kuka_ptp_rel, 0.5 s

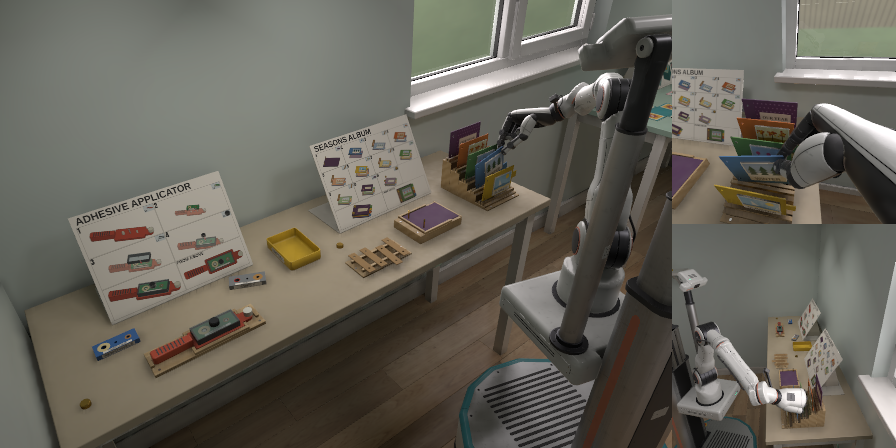R joints 33 19 95 36 79 -79, 633 -101 169, -4 58 -81, 98 17 7, 0, tips 22 56 176, 23 75 178, 9 63 89, -14 60 80, -31 60 73. Torso joints 378. Base. Camera -716 944 924, 80 -25 -54, -32 -95 -4

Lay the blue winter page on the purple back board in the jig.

PTP_REL {A1 -6.24, A2 -9.35, A3 0.85, A4 -10.94, A5 -12.84, A6 8.17}
